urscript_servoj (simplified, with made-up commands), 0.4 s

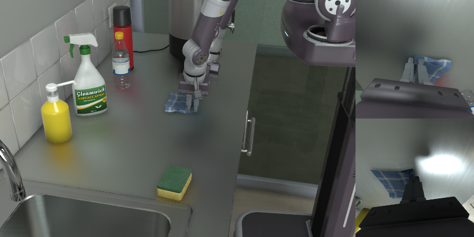R joints -25 25 87 44 48 12 -110, 409 9 22, 17 25 -95, -99 4 -17, 3. L joints -8 36 67 57 43 20 -124, 427 86 17, 4 -24 -97, 100 -1 4, 12. Torso joints 906. Camera 373 1332 709, 7 -86 -51, -100 -9 1
right: servoj([-0.4300, 0.4415, 1.5234, 0.7684, 0.8326, 0.2103, -1.9255])
right: rq_move(246)
left: servoj([-0.1342, 0.6258, 1.1780, 1.0012, 0.7500, 0.3562, -2.1596])
left: rq_move(224)
set_torso([0.906])

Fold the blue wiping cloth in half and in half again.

right: servoj([-0.4295, 0.4442, 1.5208, 0.7688, 0.8313, 0.2113, -1.9245])
right: rq_move(239)
left: servoj([-0.1337, 0.6434, 1.1627, 0.9936, 0.7393, 0.3614, -2.1483])
left: rq_move(240)
